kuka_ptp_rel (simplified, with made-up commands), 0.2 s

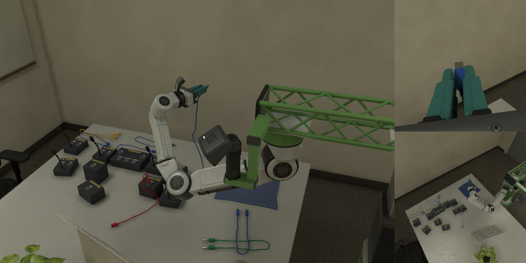R joints -21 67 55 91 -137 -66 -125, 731 -305 620, -43 -90 0, -90 43 0, 14. Torso joints 486. Base. Camera 183 1110 1314, 32 -79 -51, -93 -36 -3

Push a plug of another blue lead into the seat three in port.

PTP_REL {A1 2.08, A2 -0.09, A3 0.14, A4 0.70, A5 -0.07, A6 0.52, A7 -0.24}
GRIP(0.0)
